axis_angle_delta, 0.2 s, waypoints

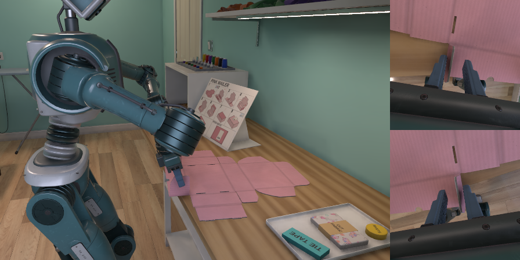R 330 -105 57, 31 11 -95, -2 -99 -12, 28. L 341 112 58, 30 -15 -94, -9 -99 13, 28. Base. Camera 182 -1023 530, 20 93 -31, 98 -20 1

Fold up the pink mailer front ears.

right position: -0.1 -0.5 -1.3; rotation: -0.33 -0.93 -0.13 17.1; gripper: 2.0
left position: 0.0 0.5 -1.4; rotation: 0.23 -0.96 0.14 17.3; gripper: 2.0
base: 0.0 0.0 0.0
